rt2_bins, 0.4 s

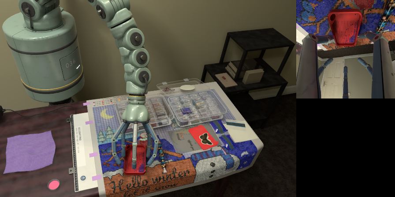R 607 -278 814, 26 -56 -79, 80 -33 50, 106, tips 0 -74 192, 75 -25 192, 30 42 192, -31 43 192, -51 -16 192. Camera 833 -714 1544, -30 68 -67, 90 43 4

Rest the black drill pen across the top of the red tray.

0 149 171 142 130 129 147 142 128 128 128 130 127 128 124 123 128 132 122 128 136 130 128
